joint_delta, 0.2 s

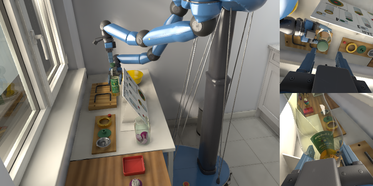R joints 30 23 61 59 -105 -106, 534 -267 183, 14 87 -47, 99 -16 0, 71. L joints -46 65 38 1 -103 -130, 538 -261 370, -2 0 -100, -7 100 0, 56. Torso joints 795. Base. Camera 444 1197 925, -5 -86 -50, -99 10 -6

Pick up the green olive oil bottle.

R482505493498495501495 L499499503500498501500 B500500500
